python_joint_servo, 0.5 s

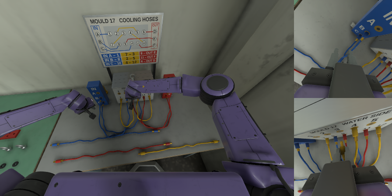R joints 100 4 68 82 63 63 -118, 552 105 992, 39 21 -90, 14 -98 -17, 15. L joints 138 79 30 128 40 84 -114, 457 364 999, 34 20 -92, 61 -79 5, 31. Torso joints 828. Base. Head 0 52. Camera 125 0 1537, 62 0 -79, 0 -100 0
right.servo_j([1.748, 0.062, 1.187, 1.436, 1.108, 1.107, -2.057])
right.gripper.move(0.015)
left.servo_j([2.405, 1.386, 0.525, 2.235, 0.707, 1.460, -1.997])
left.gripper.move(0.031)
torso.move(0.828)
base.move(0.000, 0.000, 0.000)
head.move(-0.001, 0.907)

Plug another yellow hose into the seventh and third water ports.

right.servo_j([1.708, 0.025, 1.183, 1.338, 1.126, 1.083, -2.107])
right.gripper.move(0.000)
left.servo_j([2.459, 1.693, 0.534, 2.282, 0.440, 1.794, -2.190])
torso.move(0.829)
head.move(0.002, 0.905)
